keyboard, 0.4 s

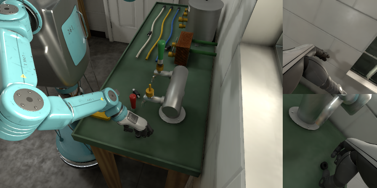R -26 685 409, 0 100 0, 96 0 -29, 25, tips 16 19 107, 16 75 108, 6 43 74. L 61 153 741, 33 35 -88, -94 1 -35, 96, tips 15 12 123, 21 -106 124, 4 -106 125. Base. Camera 704, -1 74 68, 100 2 0

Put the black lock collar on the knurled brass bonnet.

R> f11 x6 thumb 0 5 1 index 0 -3 1
